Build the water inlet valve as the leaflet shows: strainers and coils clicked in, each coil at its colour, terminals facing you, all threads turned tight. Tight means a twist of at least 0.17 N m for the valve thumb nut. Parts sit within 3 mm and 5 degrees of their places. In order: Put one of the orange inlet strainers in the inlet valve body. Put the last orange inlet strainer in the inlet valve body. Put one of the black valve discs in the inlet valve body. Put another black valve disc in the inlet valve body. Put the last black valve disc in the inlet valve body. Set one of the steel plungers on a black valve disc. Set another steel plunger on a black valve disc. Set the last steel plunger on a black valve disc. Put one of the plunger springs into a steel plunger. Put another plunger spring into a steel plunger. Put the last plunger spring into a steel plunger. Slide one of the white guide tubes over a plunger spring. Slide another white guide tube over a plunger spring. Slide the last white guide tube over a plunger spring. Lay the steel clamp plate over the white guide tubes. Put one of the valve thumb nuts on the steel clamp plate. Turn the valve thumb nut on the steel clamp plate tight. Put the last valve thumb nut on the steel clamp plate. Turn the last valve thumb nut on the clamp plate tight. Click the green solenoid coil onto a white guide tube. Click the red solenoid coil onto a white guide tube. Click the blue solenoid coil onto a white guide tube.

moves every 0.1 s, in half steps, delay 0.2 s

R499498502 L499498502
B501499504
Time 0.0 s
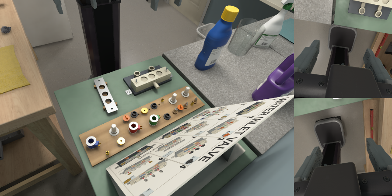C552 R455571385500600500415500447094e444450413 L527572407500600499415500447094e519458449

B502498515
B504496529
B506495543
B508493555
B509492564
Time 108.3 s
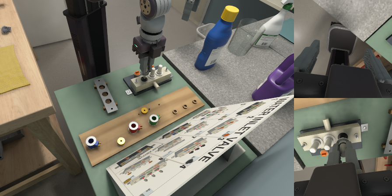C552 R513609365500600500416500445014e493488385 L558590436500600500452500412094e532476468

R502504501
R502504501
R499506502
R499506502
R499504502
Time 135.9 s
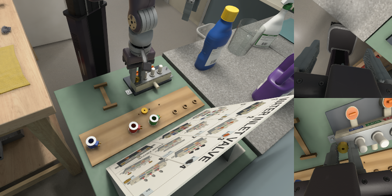C552 R506618360500600500590500543023e492494376 L558590436500600500452500412094e532477468

R499498504500548500500
R499498504500592500500
R499498504500612500500
R499498504500616500500
R499498504500616500500
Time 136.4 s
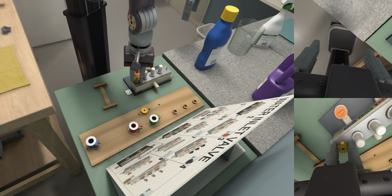C552 R506618360500600500600500498023e492494376 L558590436500600500452500412094e531477468

R499498502500616500500
R499498502500616500500
R499498502500616500500
R499498502500616500500
R499498502500616500500
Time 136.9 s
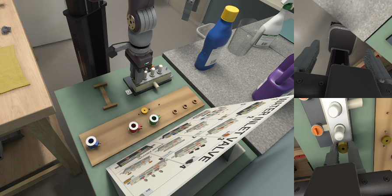C552 R505618360500600500545500410023e492494376 L558590436500600500452500412094e532477468

R499498502500616500500
R499498502500616500500
R500498500500616500500
R500498500500616500500
R500498500500616500500
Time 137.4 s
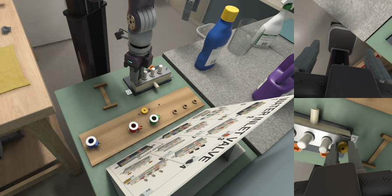C552 R505618360500600500441500419023e492494376 L558590436500600500452500412094e532477468

R500498500500616500500
R500498500500616500500
R500498500497616501500
R498498499497616501500
R498498499500616500500
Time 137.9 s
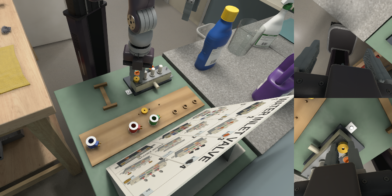C552 R506618360500600501401500515023e492494376 L558590436500600500452500412094e532477468

R497498501500616500500
R497498501498616499500
R497498501497616501500
R497498501499616502500e507498494 Le499500502
R497498501500616500500
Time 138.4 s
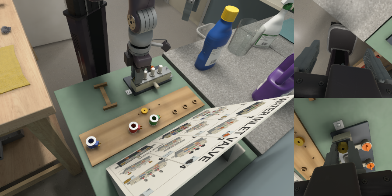C552 R506618360500600500468500595022e492494376 L558590436500600500452500412094e532477468

R497498501500610500500
R497498501500568500500
R497498501499524502500
hold
hold
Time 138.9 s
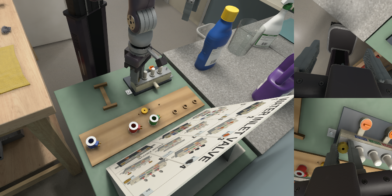C552 R506618360500600500549499587022e493494375 L558590436500600500452500412094e531477468

R497498501498500499510
R497498501498500499505
R499498502500492500500
R499498502500450500500
R499498502500406500500
